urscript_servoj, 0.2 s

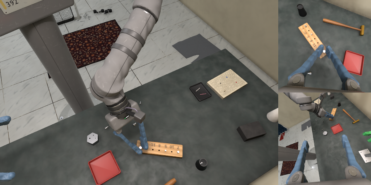R joints 37 62 -27 102 -95 90 -65, 514 -259 218, 14 77 -62, 92 -34 -21, 124. L joints 86 15 -113 84 -150 70 70, 669 27 35, 57 -1 -82, -1 -100 0, 8. Camera 848 -91 667, -46 33 -82, 63 78 -4
servoj([0.6513, 1.0778, -0.4724, 1.7855, -1.6580, 1.5751, -1.1330]) # right
rq_move(0) # right
servoj([1.4943, 0.2532, -1.9669, 1.4709, -2.6182, 1.2181, 1.2165]) # left
rq_move(238) # left

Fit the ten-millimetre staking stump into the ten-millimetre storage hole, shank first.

servoj([0.6529, 1.0764, -0.4738, 1.7833, -1.6588, 1.5761, -1.1339]) # right
servoj([1.4852, 0.2473, -1.9735, 1.4618, -2.6220, 1.2161, 1.2183]) # left
rq_move(219) # left
